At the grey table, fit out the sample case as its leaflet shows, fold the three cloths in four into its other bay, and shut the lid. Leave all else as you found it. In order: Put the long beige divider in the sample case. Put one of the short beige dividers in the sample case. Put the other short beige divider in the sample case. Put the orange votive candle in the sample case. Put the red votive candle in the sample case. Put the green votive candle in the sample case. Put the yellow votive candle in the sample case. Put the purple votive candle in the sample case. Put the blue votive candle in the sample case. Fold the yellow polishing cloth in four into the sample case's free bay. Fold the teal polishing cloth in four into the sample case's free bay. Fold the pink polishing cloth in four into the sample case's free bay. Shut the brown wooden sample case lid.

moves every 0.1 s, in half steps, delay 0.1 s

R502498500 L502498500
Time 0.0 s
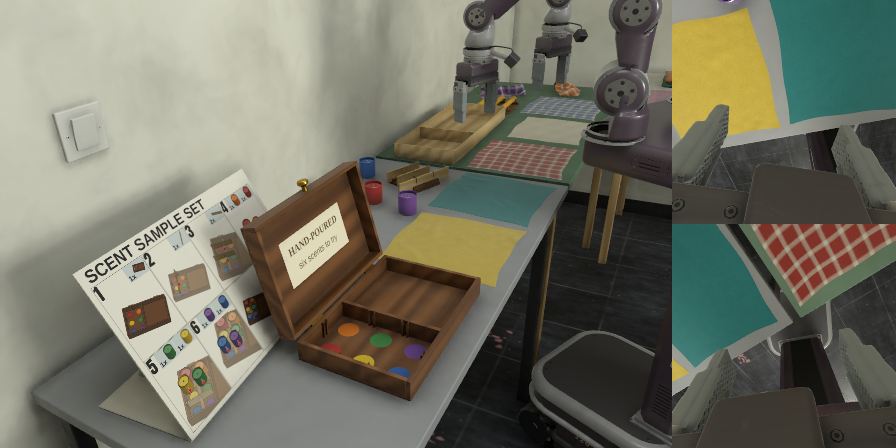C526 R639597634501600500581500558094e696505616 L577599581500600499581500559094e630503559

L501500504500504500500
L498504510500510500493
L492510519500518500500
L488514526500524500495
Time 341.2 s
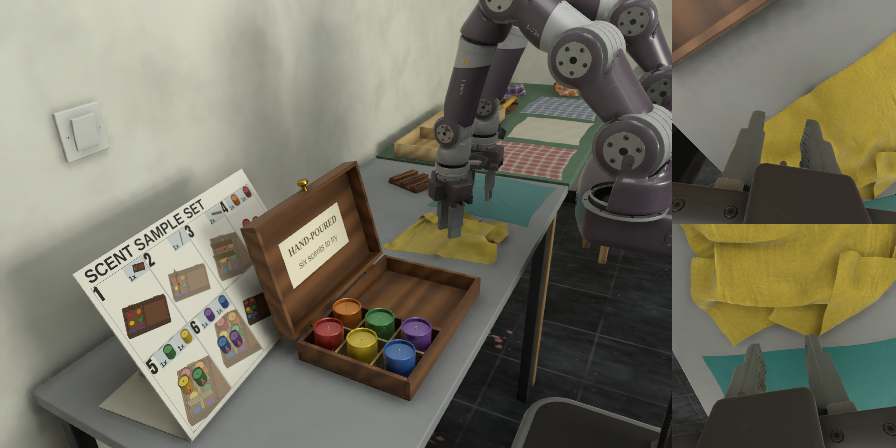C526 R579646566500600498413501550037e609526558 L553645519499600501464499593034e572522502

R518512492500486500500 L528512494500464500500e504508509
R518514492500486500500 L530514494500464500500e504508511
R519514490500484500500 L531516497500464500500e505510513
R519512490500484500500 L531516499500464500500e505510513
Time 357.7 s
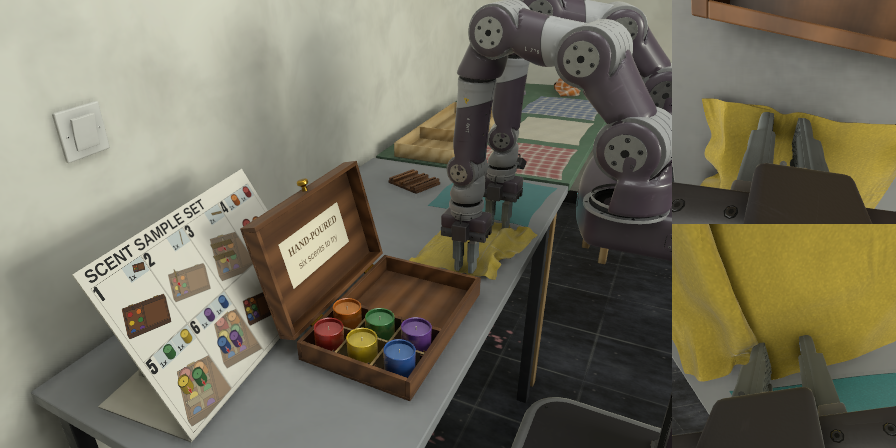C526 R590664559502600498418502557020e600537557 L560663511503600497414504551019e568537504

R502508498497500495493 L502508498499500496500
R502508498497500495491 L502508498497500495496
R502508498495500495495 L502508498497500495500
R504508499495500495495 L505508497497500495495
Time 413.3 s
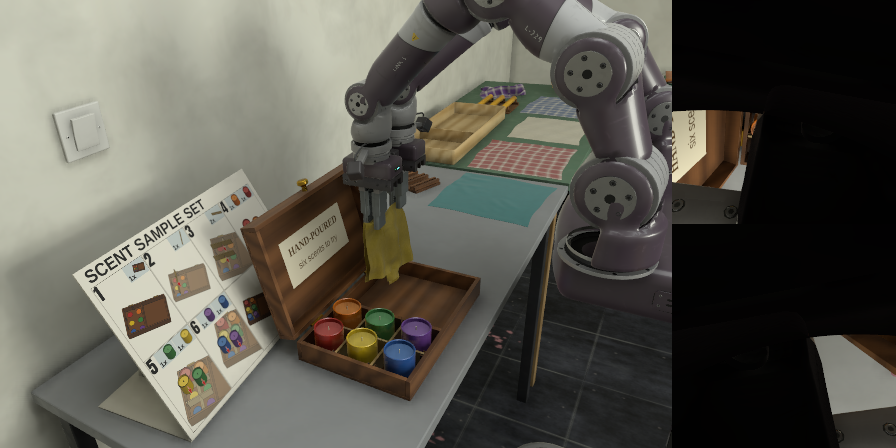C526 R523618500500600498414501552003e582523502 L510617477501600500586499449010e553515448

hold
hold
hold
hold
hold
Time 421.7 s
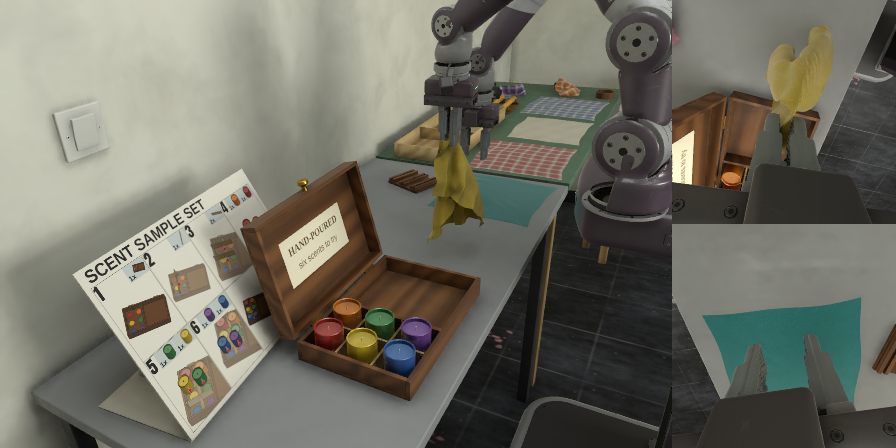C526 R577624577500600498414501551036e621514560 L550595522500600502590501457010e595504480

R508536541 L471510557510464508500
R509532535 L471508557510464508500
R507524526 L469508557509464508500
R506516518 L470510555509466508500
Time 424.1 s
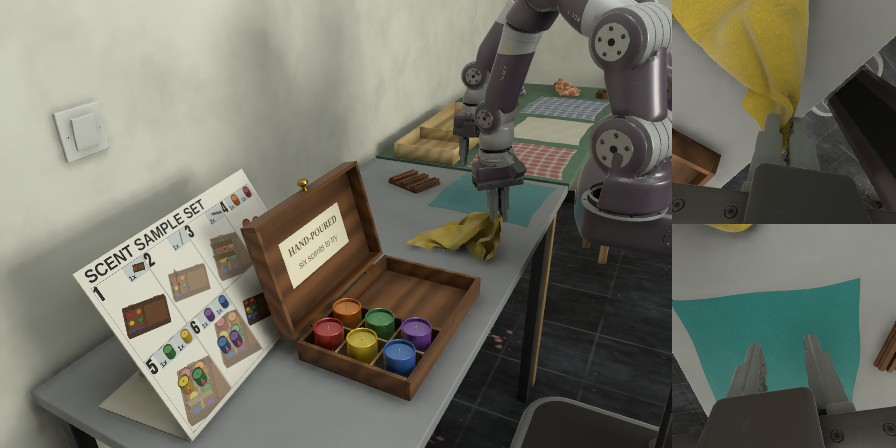C526 R578633587500600498414501551036e616520568 L581643520511599494599489504010e589521502

L529554482494502490500
L524550485496502491500
L517538487498500491500
L512528492497500495500
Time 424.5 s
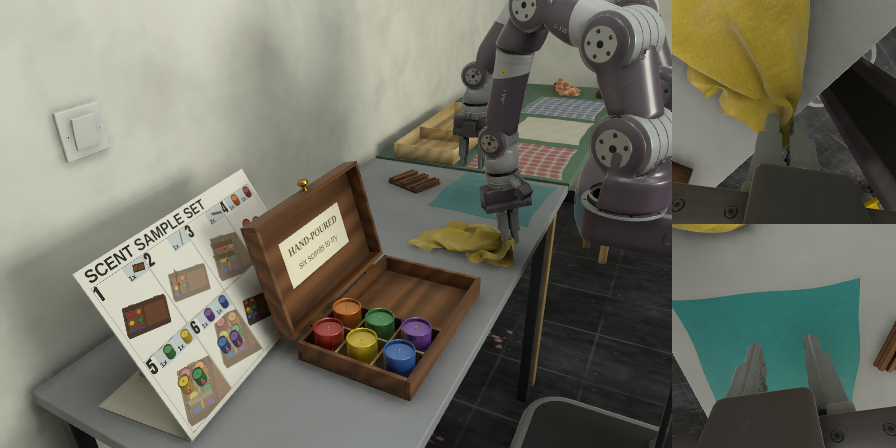C526 R578634587500600498414501551036e616520568 L585652517517598490599483503010e586528507

L507514495498500498500
hold
hold
L500498498500500500510
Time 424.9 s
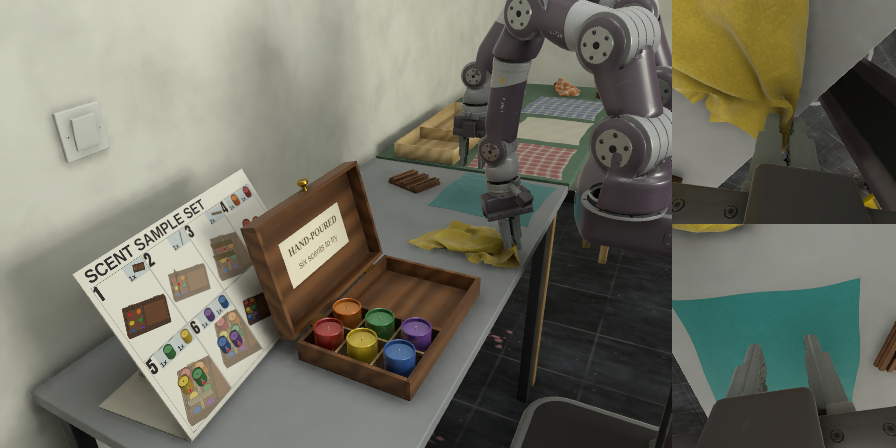C526 R578634587500600498414501551036e616520568 L586655517519598490598482504010e585531509

hold
hold
hold
L502498498500500500510
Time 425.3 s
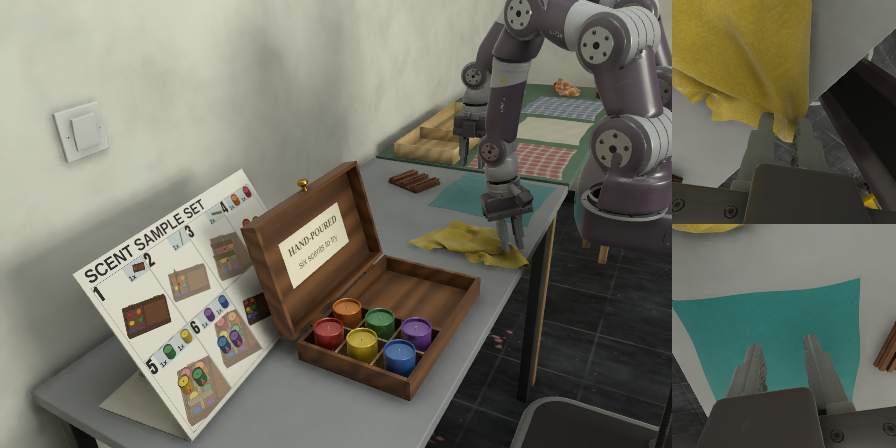C526 R578634587500600498414501551036e616520568 L586655517519598489598482504020e585531509

L502494498
L500490498
L491478496500494502500
L481466494499486504505
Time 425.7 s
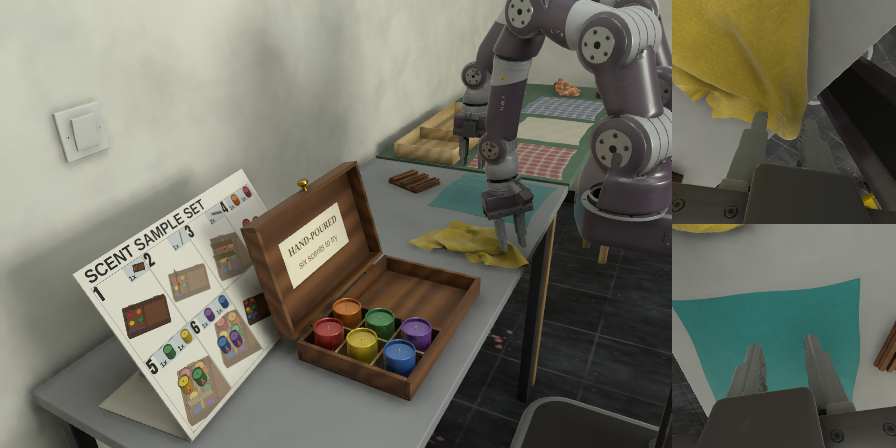C526 R578634587500600498414501551036e616520568 L586654516519598489598482504030e585530508

L469450493499478506500
L461444490499470506500
L457452493499466506500
L458466495499464506500
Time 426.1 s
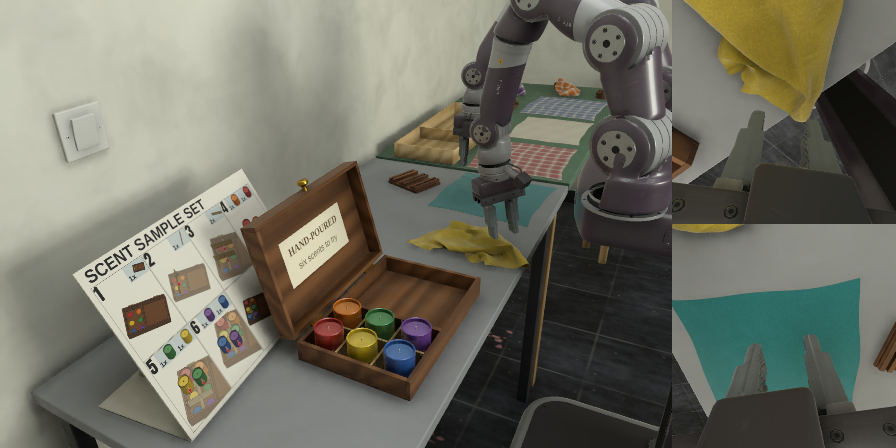C526 R578634587500600498414501551036e616520568 L579644515517598492597485522035e585523502

L462482498501464506500
L465494501501464506500
L465498501501464506500
R501500496 L465498501501464506500
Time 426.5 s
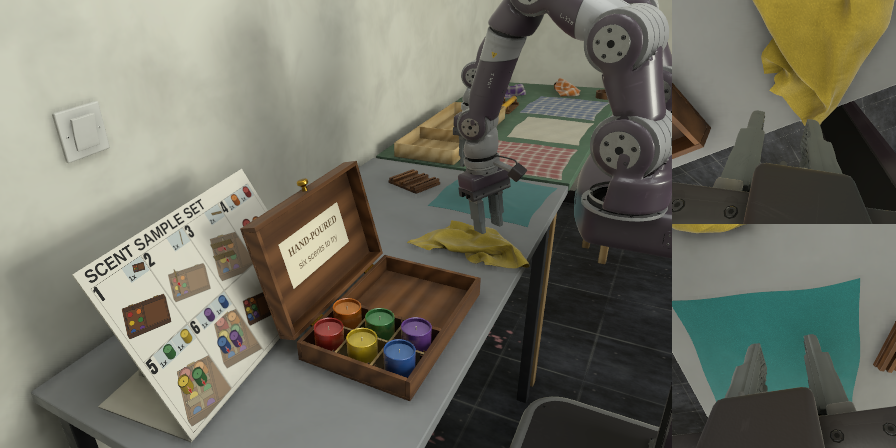C526 R578634587500600498414501551036e616520568 L571641515514599496588489546035e583520497

R495508485 L465498501503464507500
R488516471 L465500501501464506500
R480522459 L465500501501464506500
R478526452 L463500500500464508500
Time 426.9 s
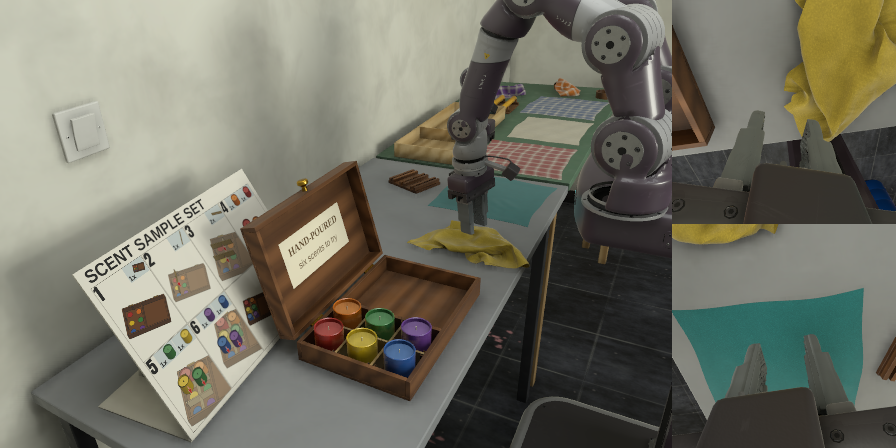C526 R576637582500600499414501551036e613522566 L562641515510600501571492570035e579520495

R476530448 L463498500500464508500
R477532446 L465498499499464506500
R476530448 L467498499499464506500
R476530448 L465498499499464506500
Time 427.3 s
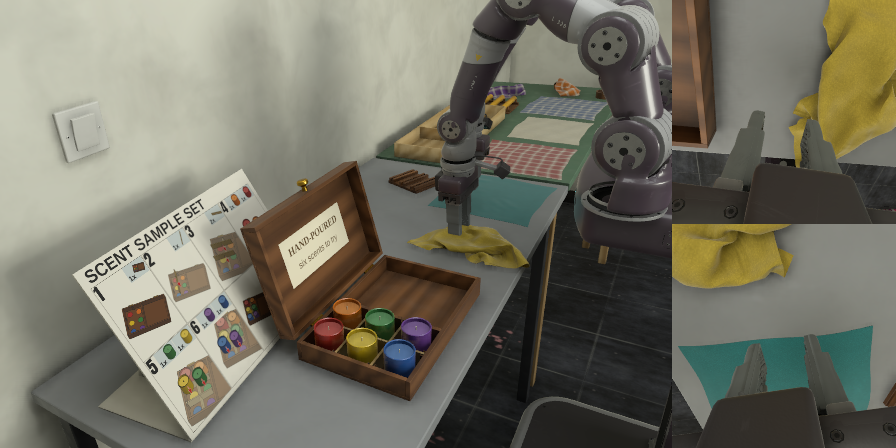C526 R571643572500600499414501551036e608526562 L556641515505600502553495585035e577521494

R480528453 L465498499499464506500
R480522459 L467500501497466505500
R486516468 L472502504497466503500
R491512477 L476502507499464504500
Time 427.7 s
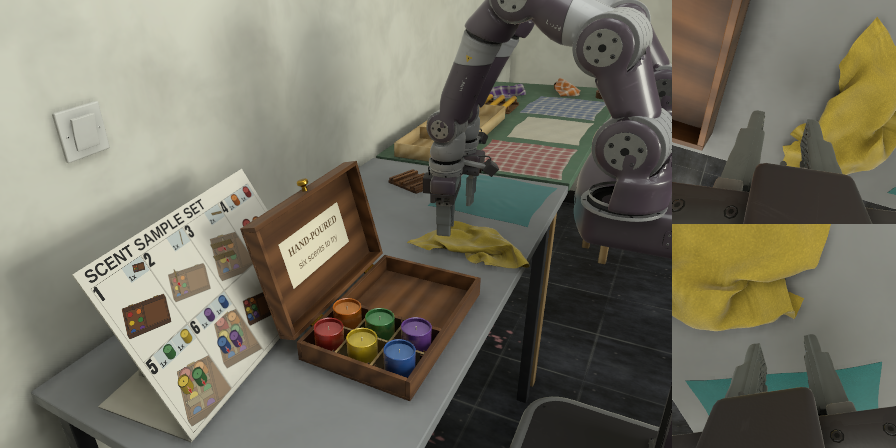C526 R567648563500600499414501552036e603531557 L548641515501600501530499595035e574522494

R497506487 L482504508500464502500
L483504513500464502500
L485506513500464500500
L485506513500464500500
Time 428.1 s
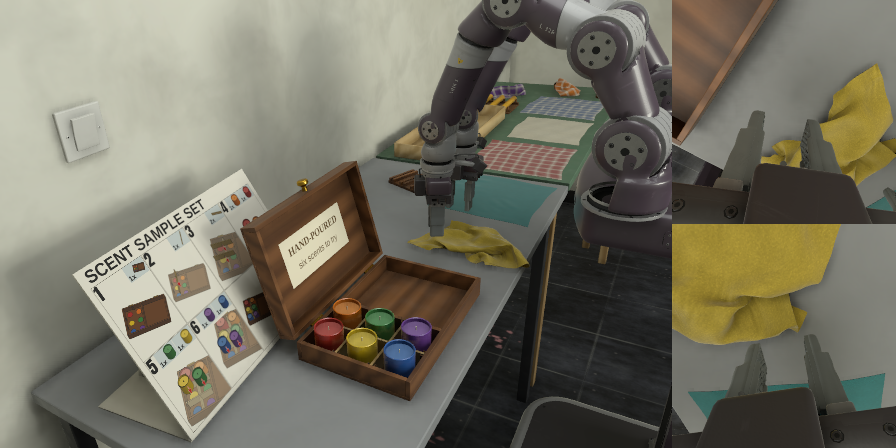C526 R566650561500600499414501551036e602532555 L543643518500600501500499600035e572525496

L485506511500464500500
L485504513502464500500
L485504513502464500500
L483504513500464502500
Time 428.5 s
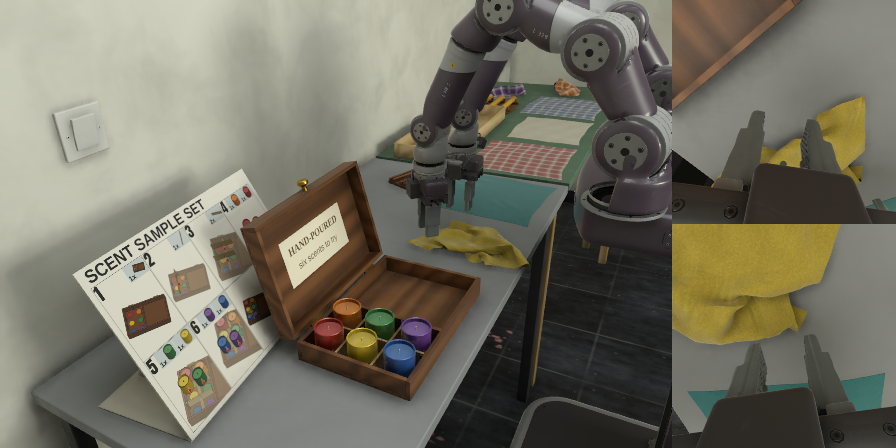C526 R566650561500600499414501551036e602532555 L540644521500600501474499596035e569527498

L485506511500466502500
L488504510500468500500
L488502510500472500500
L490502508500478500500
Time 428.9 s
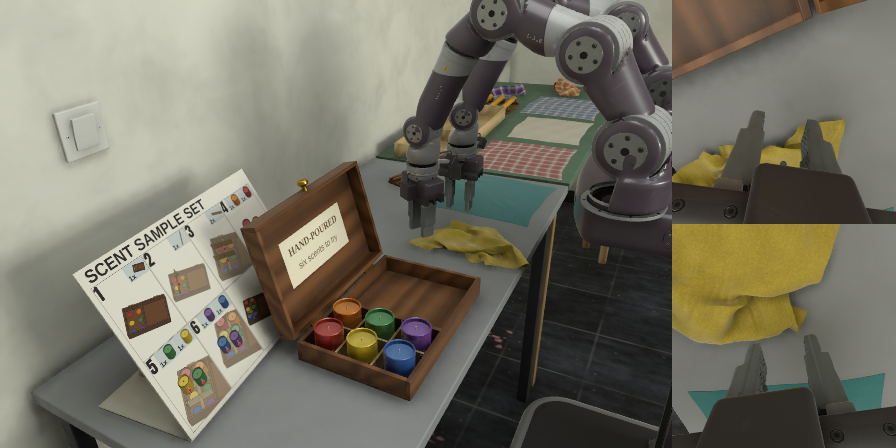C526 R566650561500600499414501551036e602532555 L537645523500600500454500589035e568529499

L492502507502484500500
L497502503502488500500
hold
hold
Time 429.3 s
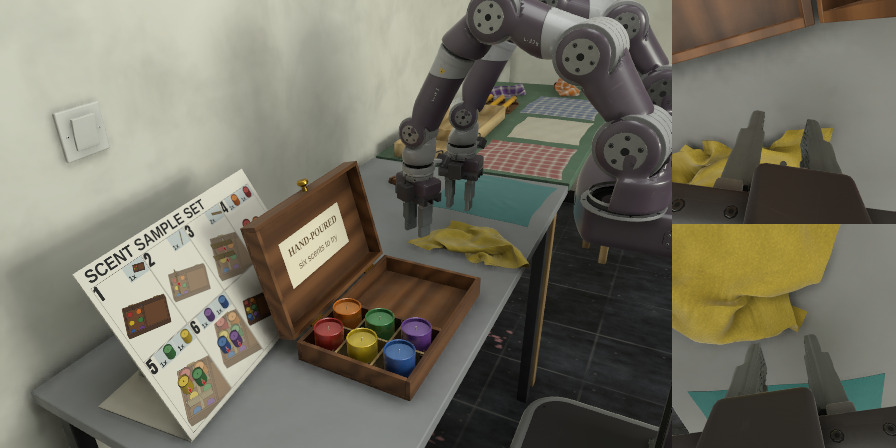C526 R566650561500600499414501551036e602532555 L535646524500600501444499583035e567530500

hold
R508498510 L505504513
R515496524 L509512526
R523496536 L514520540
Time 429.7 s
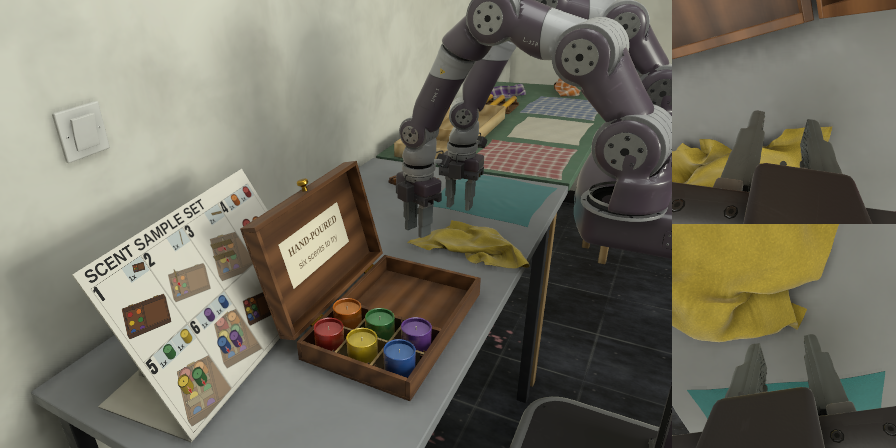C526 R567650563500600499414501551036e602532556 L536647526499600501444499583035e567532502

R528496543 L518524547
R531496546 L518526551
R531494546 L518528551
R526494540 L515532544
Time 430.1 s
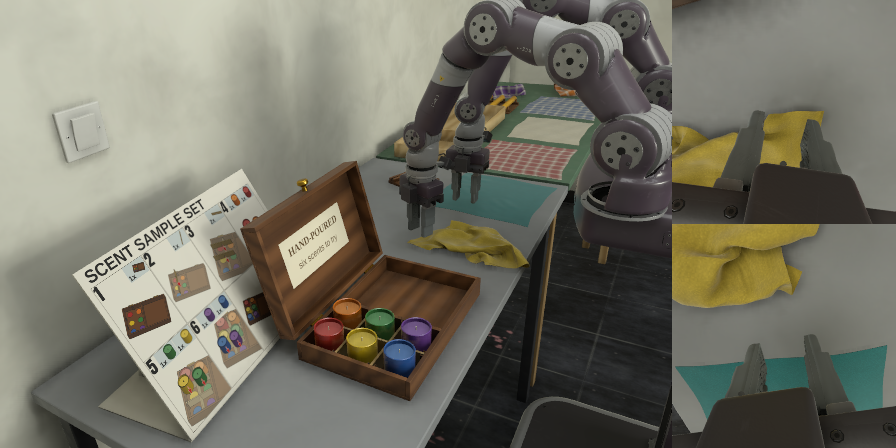C526 R572649571500600498414501552036e605530561 L538652535499600500444499583035e568536507

R521496533 L513536536
R516498522 L508538520
R508498512 L505536507
R503498505 L502528500
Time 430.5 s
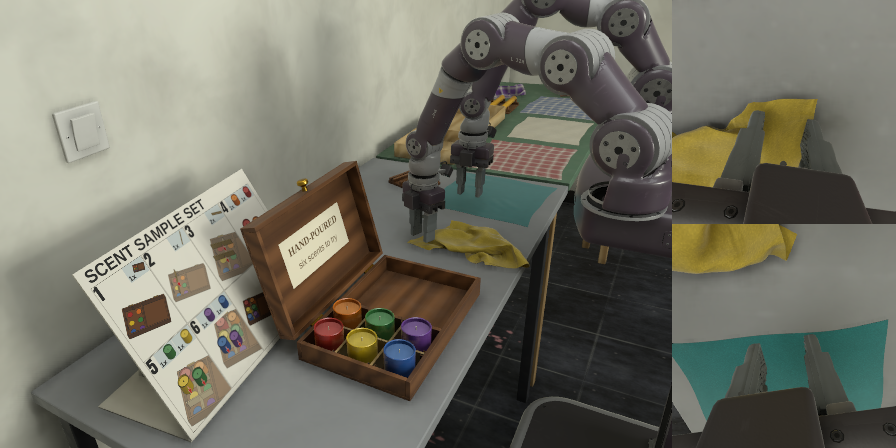C526 R576649577500600498414501551036e607529565 L540660542500600500444499583035e568544513

R502498500 L500520500
hold
hold
hold
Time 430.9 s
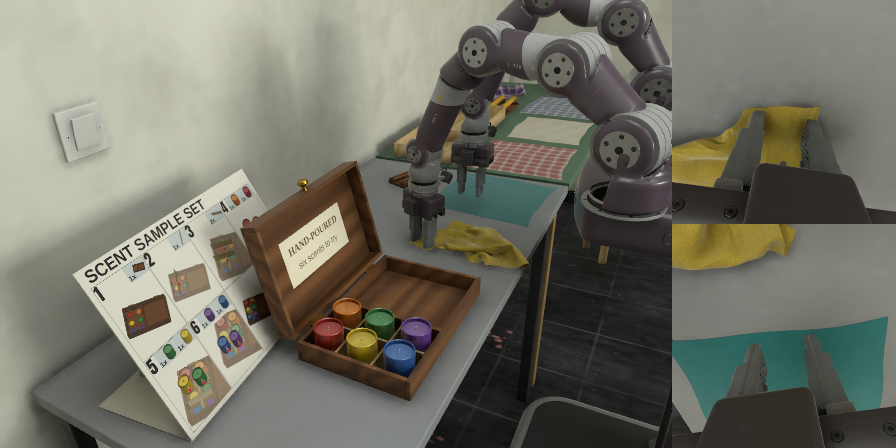C526 R576649578500600499414501551036e607529566 L540664542499600501444499583035e567547515

hold
hold
L503504497500500500492
hold
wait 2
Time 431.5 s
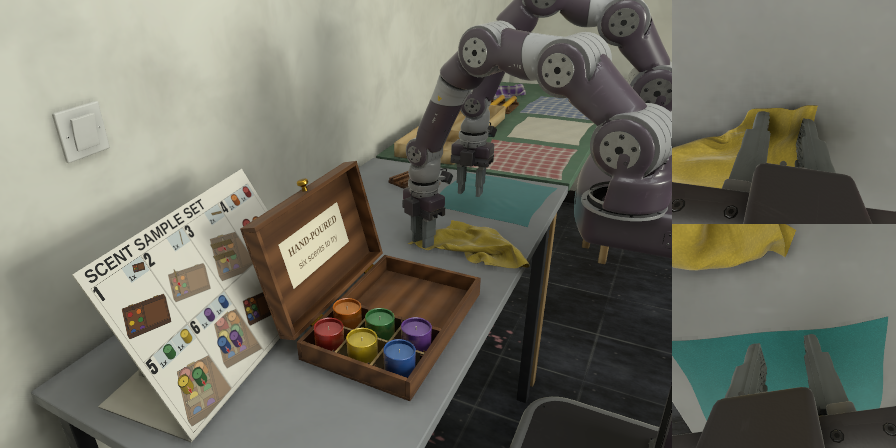C526 R576649578500600499414501551036e607529566 L540664542499600500444499583027e567547515

L500502498500500500493
hold
hold
hold
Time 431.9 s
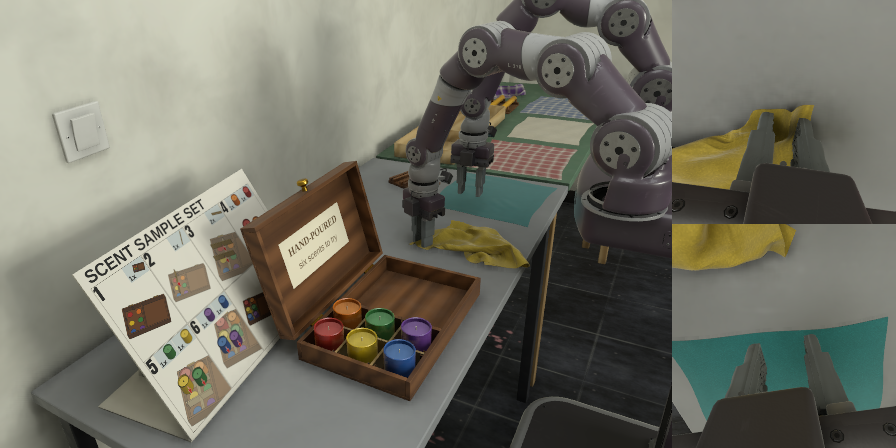C526 R576649578500600499414501551036e607530566 L540664542500600500444500583020e567547515

L500502500502500500493
hold
L502502498
hold
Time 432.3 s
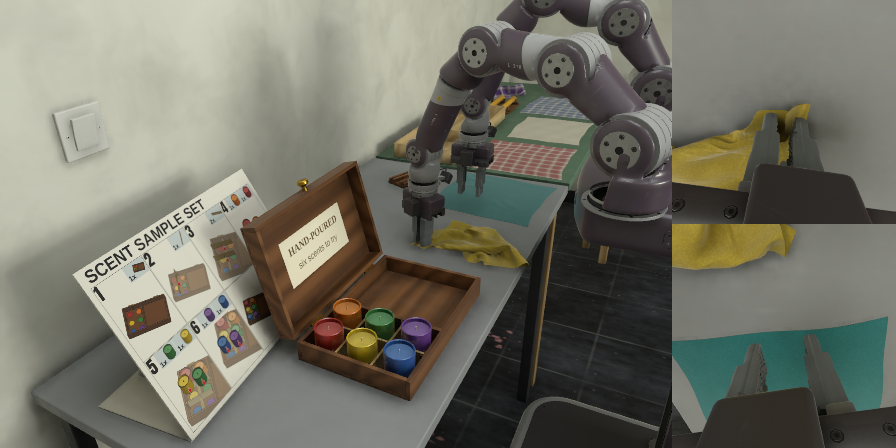C526 R576649578500600499414501551036e607529566 L540664542500600500444499583013e567547515

L502502498500500500495
hold
hold
hold
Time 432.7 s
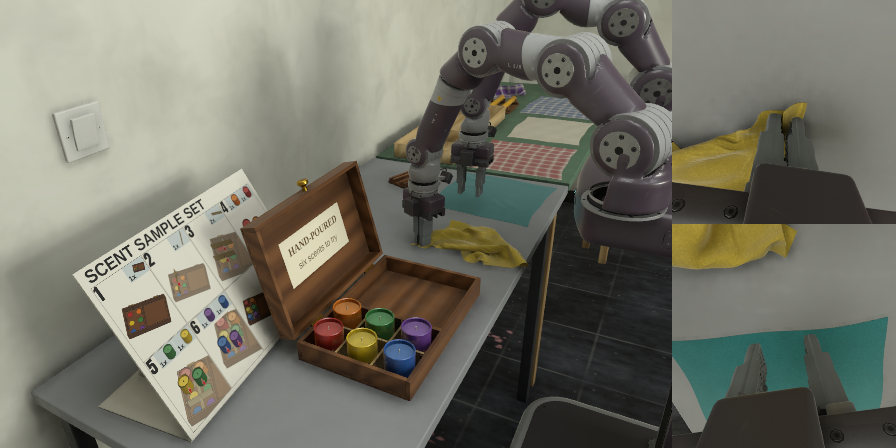C526 R576649578500600499414501551036e607529566 L540664542499600500444499583007e567547515

L500502498500500500495
hold
hold
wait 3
L500486492500494500500
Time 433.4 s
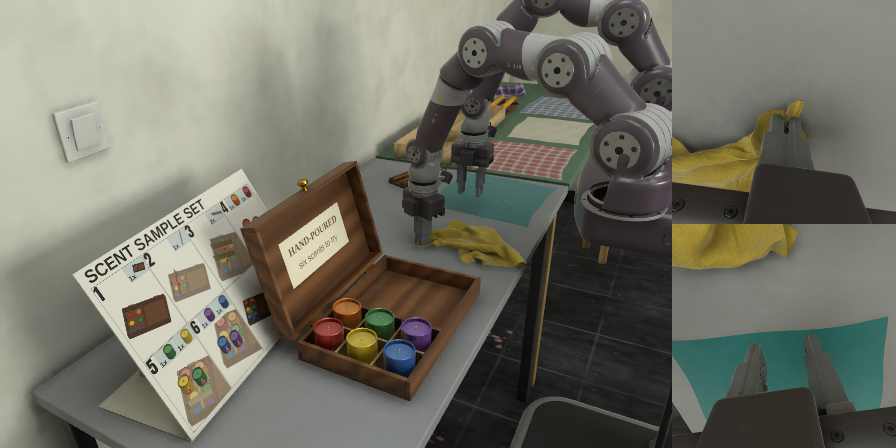C526 R576649578500600499414501551036e607529566 L540664542499600500444499583002e567547515

L497468485500488500500
L494452478500486500500
L495446474500484500500
L493448468500482500500
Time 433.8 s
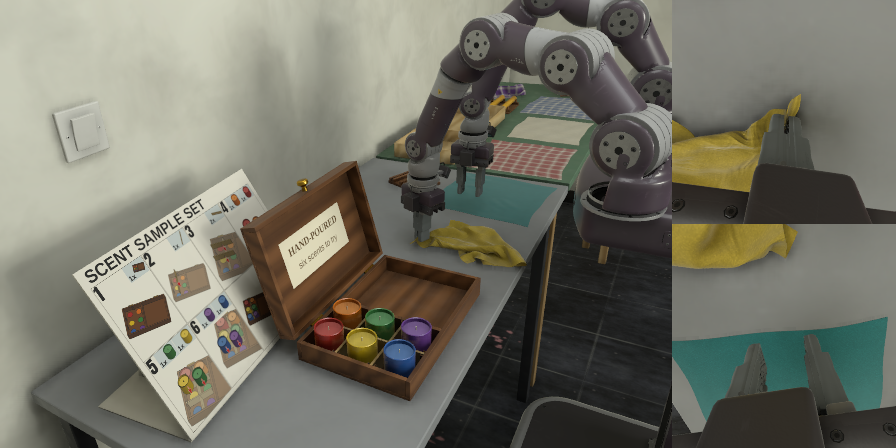C526 R576649578500600498414501551036e607529566 L539658540499600501439499579002e567542512

L490456461500482500500
L487462456498480500500
L486466452498480500500
L486468452500480500500
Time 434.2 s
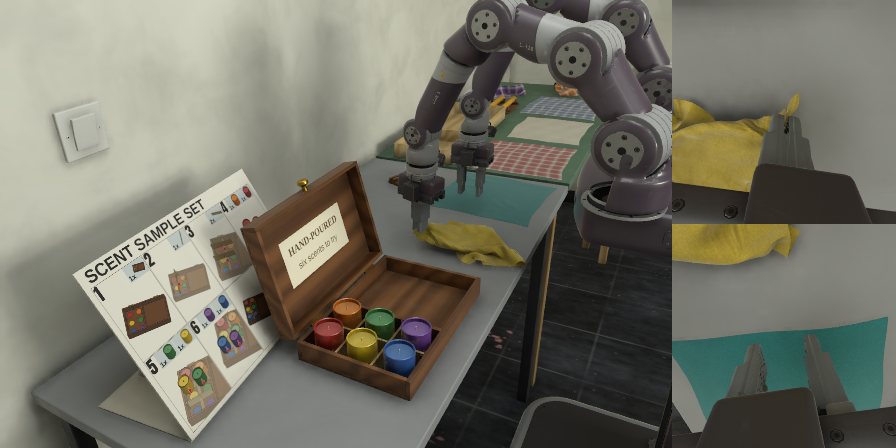C526 R576649578500600498414501551036e607529566 L537648531499600501427499569002e568532503

L486470450500480500500
L486470450498482500500
L484470450498484500500
R502498500 L484476450500486500500
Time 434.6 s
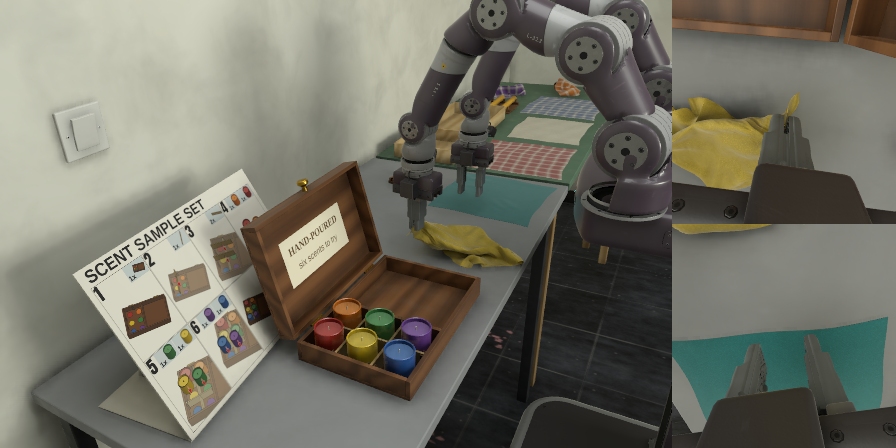C526 R576649578500600499414501551036e607529566 L534642522499600501420499559002e568528498

L483480447500490500500
L483486447498494500500
L482488449498496502500
L487492458500496502500
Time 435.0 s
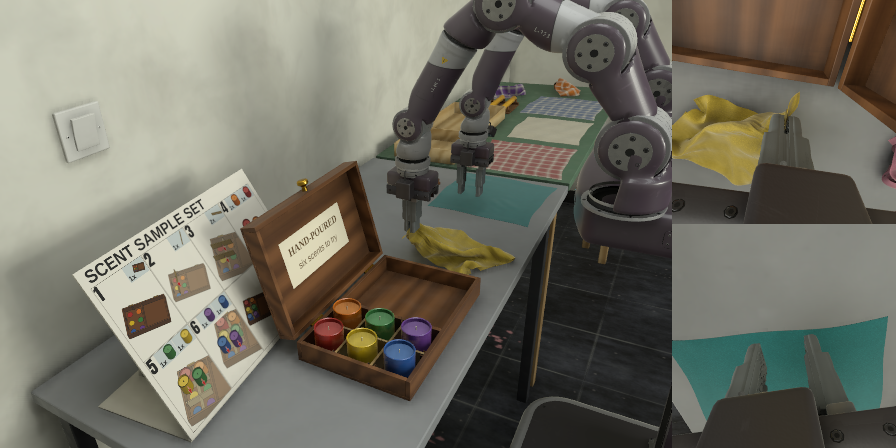C526 R576648578500600499414501551036e608529566 L530638511500600501415499553002e567524491

L490492471
L495494485
L499498494498500500500
hold
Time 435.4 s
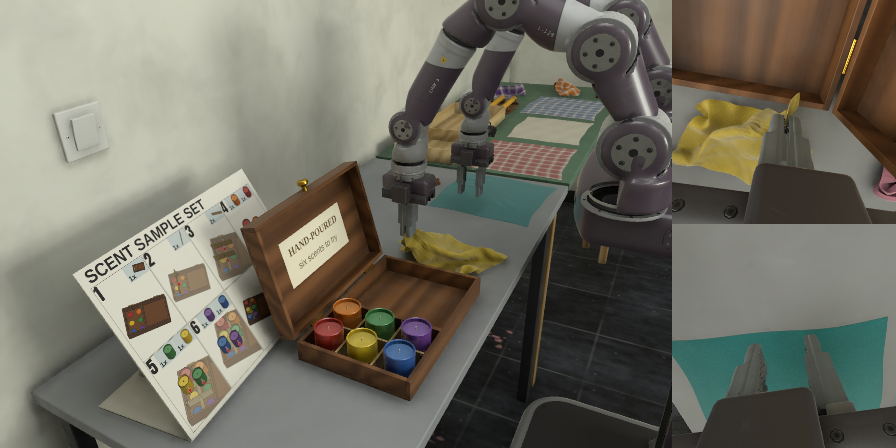C526 R576648578500600499414501551036e608529566 L528637505499600501414499552002e566523487

hold
hold
hold
L509482508
L517466516
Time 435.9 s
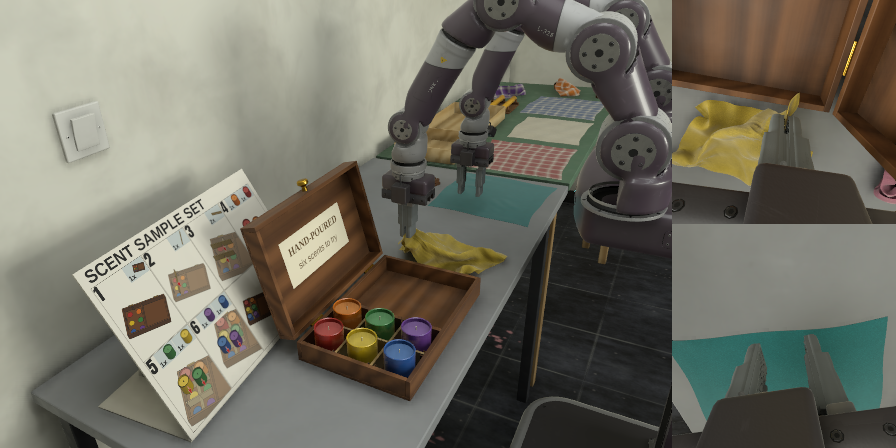C526 R576649578500600499414501551036e608529566 L528637505499600500414499552002e566523487

L526450522
L533440526
L535434528
L534434530
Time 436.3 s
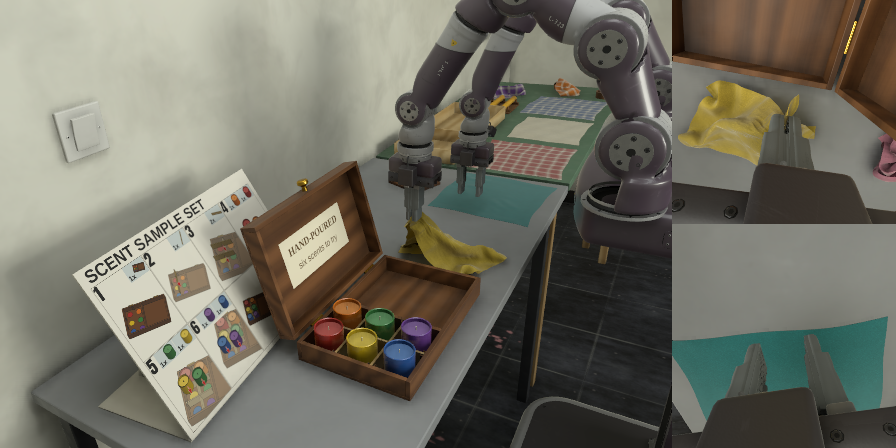C526 R576649578500600499414501551036e608529566 L532628509499600500414499552002e573517487

L536434530
L539436529
L541436527
L544436526
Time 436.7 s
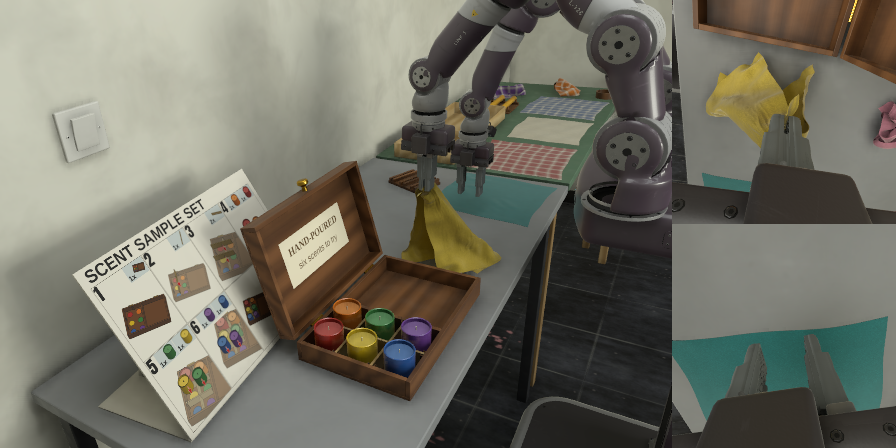C526 R576649578500600499414501551036e607529566 L540613516498600500414499552002e585509485

L545438526
L545438526502500498500
L539436527505500503500
L533432526508500510500
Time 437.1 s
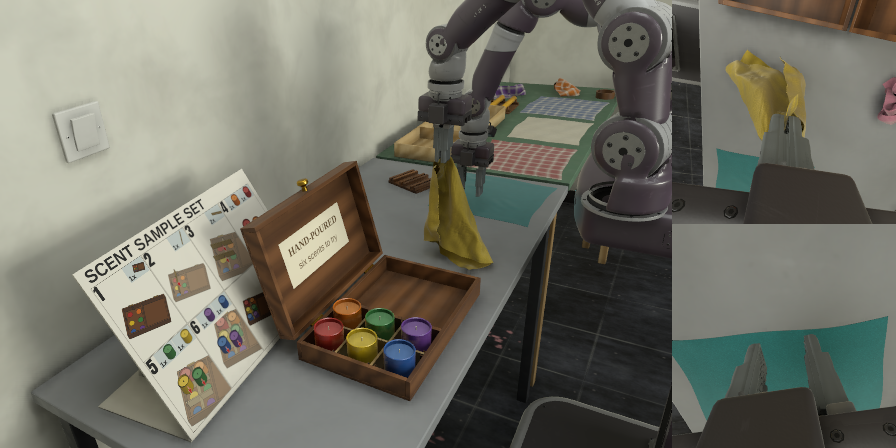C526 R576649578500600499414501551036e607529566 L549600522498600501414498552002e595504481

L522430523510500519500
L514434521515500524500
L506442518515500524500
L503450515514500521500
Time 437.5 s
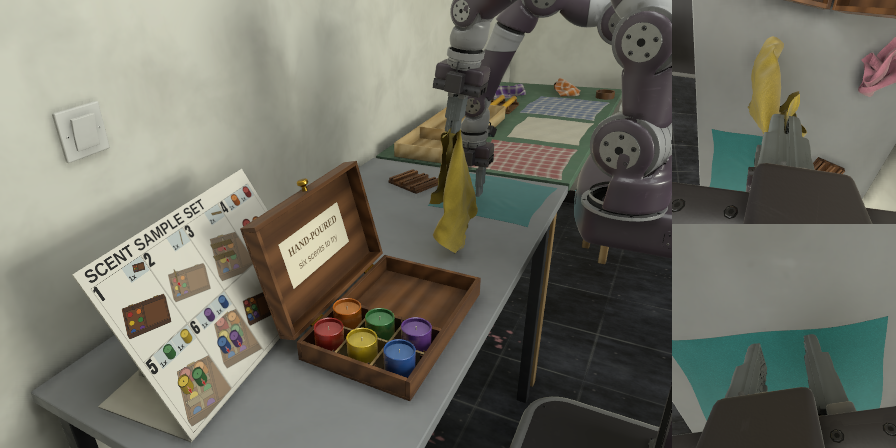C526 R576649578500600499414501551036e607529566 L553588526486599508415484551002e603501475

L502462511511500517500
L502472509508500512500
hold
L502494500
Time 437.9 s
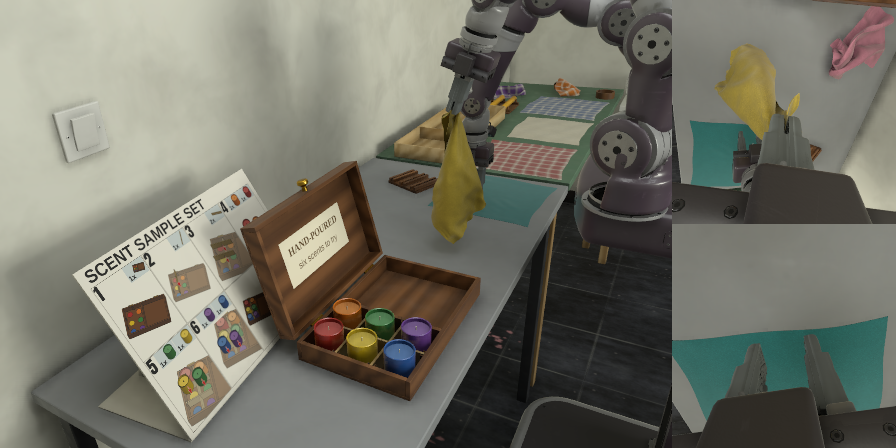C526 R576649578500600499414501551036e607530566 L553580529474595515418469549002e609500470

L502498498
hold
hold
hold
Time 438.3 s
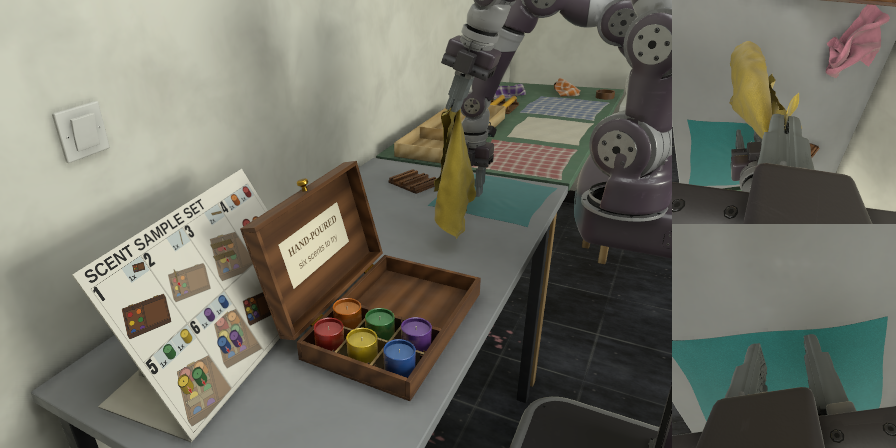C526 R576649578500600499414501551036e607530566 L553579529473595516419469549002e609500469

hold
L502500498
hold
hold
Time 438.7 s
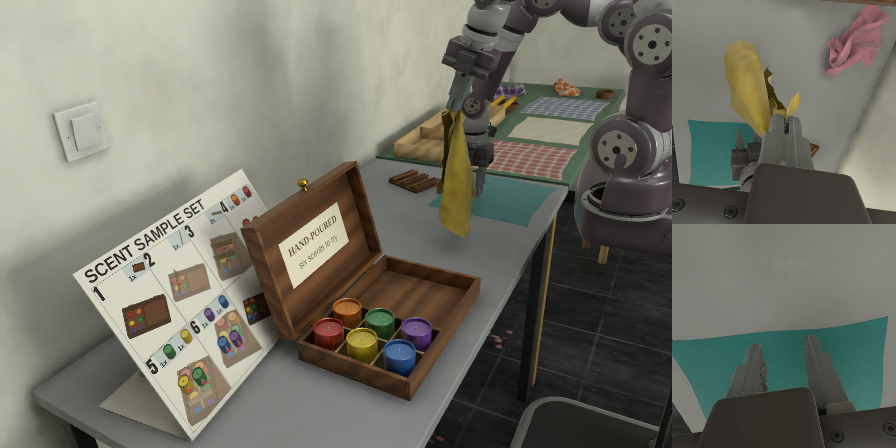C526 R576649578500600499414501551036e607530566 L553579529473595516419469549002e609500469

L502498498
hold
hold
hold
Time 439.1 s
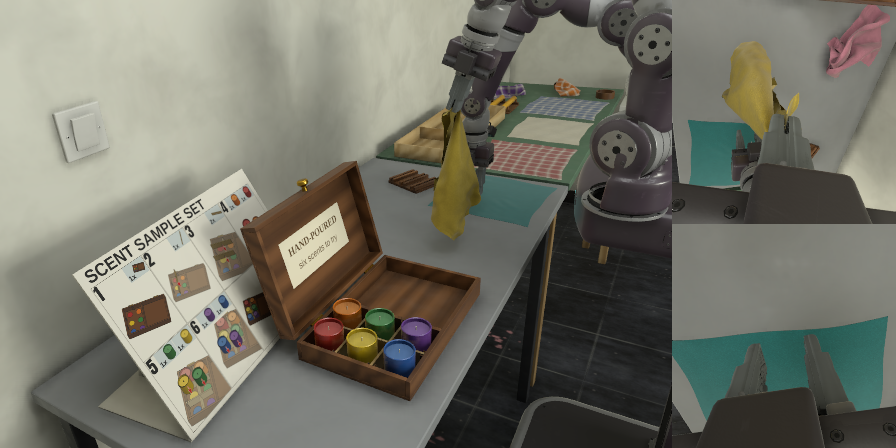C526 R576649578500600499414501551036e607530566 L553579529473595516419469549002e609500469

hold
hold
hold
hold
